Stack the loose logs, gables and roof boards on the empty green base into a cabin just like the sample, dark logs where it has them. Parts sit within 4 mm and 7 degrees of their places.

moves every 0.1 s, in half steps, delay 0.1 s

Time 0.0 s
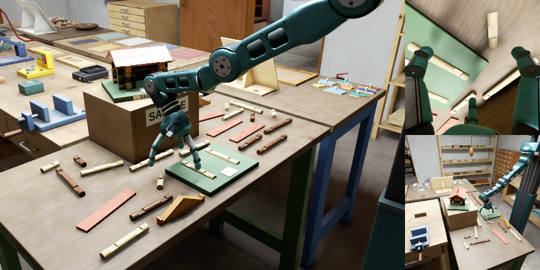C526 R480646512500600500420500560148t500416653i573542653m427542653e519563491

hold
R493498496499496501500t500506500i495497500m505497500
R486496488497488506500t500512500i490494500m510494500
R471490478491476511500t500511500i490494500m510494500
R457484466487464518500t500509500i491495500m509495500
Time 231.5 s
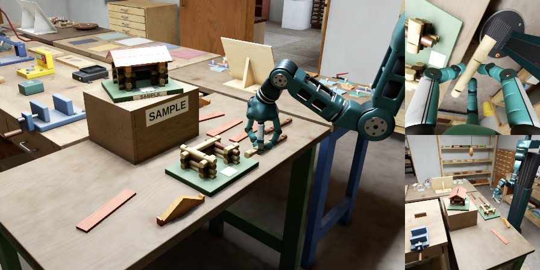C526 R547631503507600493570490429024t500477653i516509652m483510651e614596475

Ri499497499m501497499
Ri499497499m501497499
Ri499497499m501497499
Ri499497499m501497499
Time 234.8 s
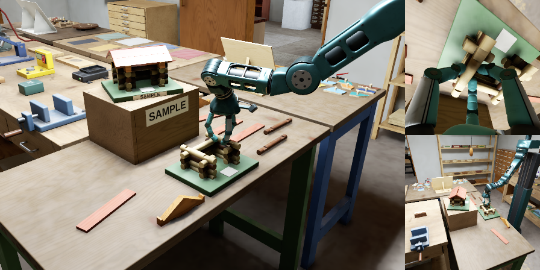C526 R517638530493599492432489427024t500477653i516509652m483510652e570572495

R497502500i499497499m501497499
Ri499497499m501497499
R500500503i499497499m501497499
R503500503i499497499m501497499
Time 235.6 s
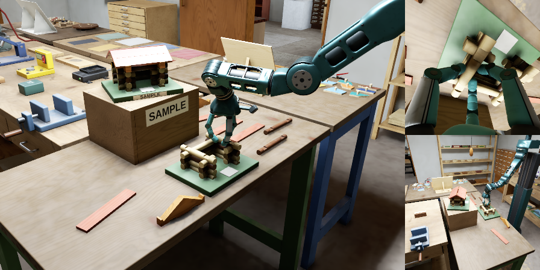C526 R518639530493599492432489427024t500477653i516509652m483510652e570573495

R498504499i499497499m501497499
R499504502i499497499m501497499
Ri499497499m501497499
Ri499497499m501497499
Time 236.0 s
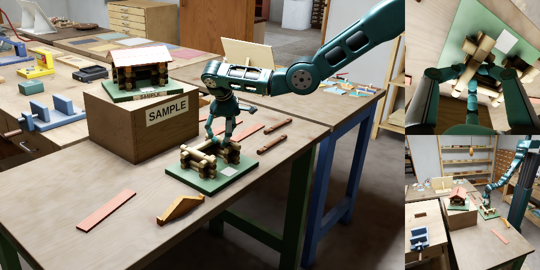C526 R517639530493599492432489427024t500477653i516509652m483510651e569572495

Ri499497499m501497499
Ri499497499m501497499
Rt500504499i499498500m501499500
Rt500501500i500499500m500499500
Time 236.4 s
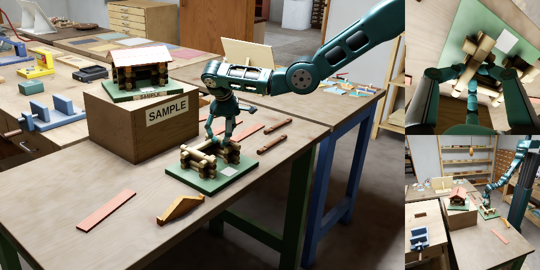C526 R517639530493599492432489427024t500477653i516509652m483510651e569572495

Rt500499500i501500500m499500500
Rt500499500i502501500m498501500
Rt500498500i503501500
Rt500498499i503502500m497502500
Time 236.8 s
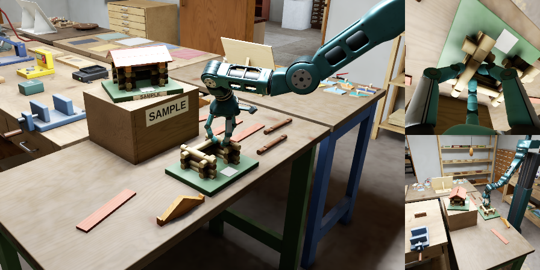C526 R517639530493599492432489427027t500475653i517510652m482510652e569572495

Rt500497499i503502500m497502500
Rt500498500
Rt500499500i503502500m498501500
Rt500501500
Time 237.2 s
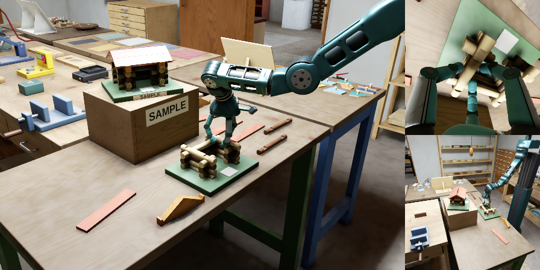C526 R517639530493599492432489427034t500472653i521512652m479512652e569572495

R500498500t500498500i505503501m496502501
R500494500
R498486499
R500478497m498501500
R506470502
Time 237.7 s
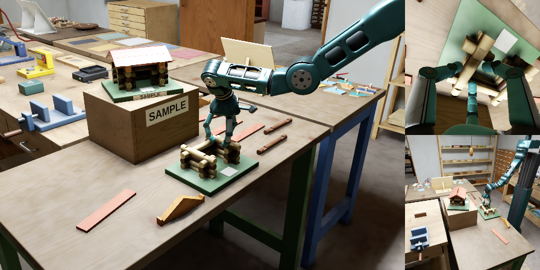C526 R517638530493599492432489427042t500470653i526515653m475514653e570572495

R516464512501496498500
R536462526504488498500
R567468542504480498500
R591476557504472498500
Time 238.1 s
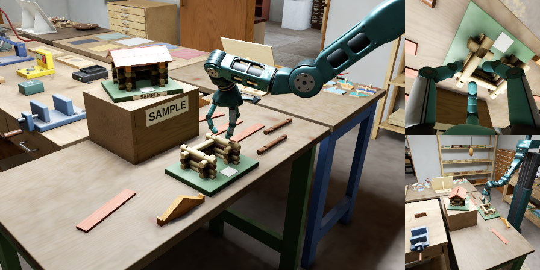C526 R521631532493600494435491424043t500470653i526515653m474515652e573575495

R604486566505468497500
R607496569507468495500
R606506570507468495500
R603524568505468497500
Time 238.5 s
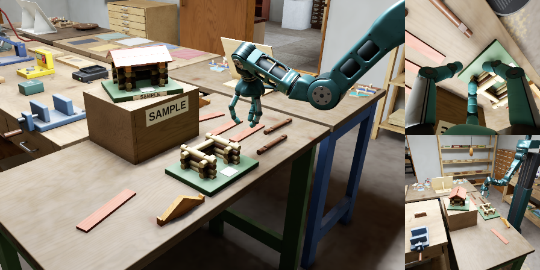C526 R542627546496600496453495412043t500470653i526515653m474515652e588585496

R597546562505470497500
R579562549505476497500
R552570532504484498500
R525566517503492497500
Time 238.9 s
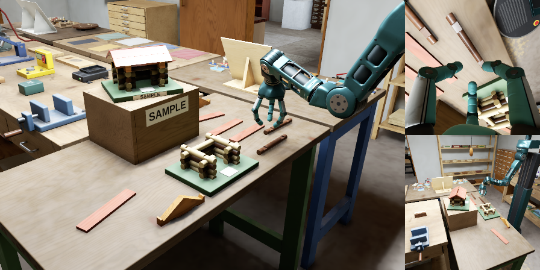C526 R563636559499600499473499404043t500470653i526515653m474515652e602591495

R509552505501496498500
R502532501
hold
R500502500
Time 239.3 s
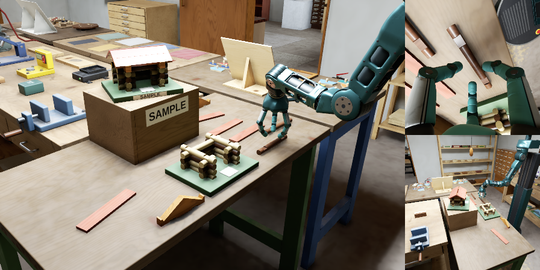C526 R566647562500600499478499403043t500470653i526515653m474515652e605592494

hold
hold
R497518500
R494536500
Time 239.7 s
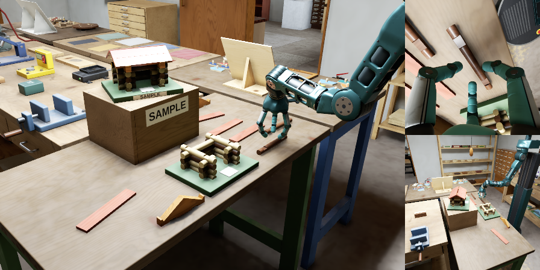C526 R566647562500600500478500403043t500470653i526515653m474515652e605592494

R496540499
R498534499
R500526500
R500516500t500504500i497498500m502499500
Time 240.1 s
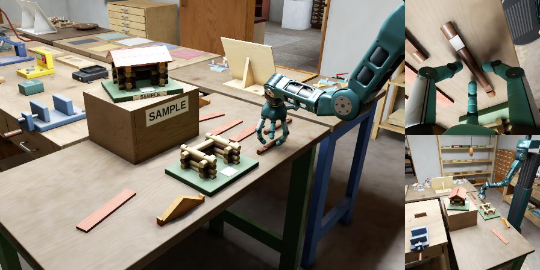C526 R566655561500600499478500403043t500470653i526515653m474515652e605591495

Rt500509500i492495500m507496500
Rt500504499i497498499m503498499
Rt500505498i493496497m506496498
Rt500505498i493496497m506496498
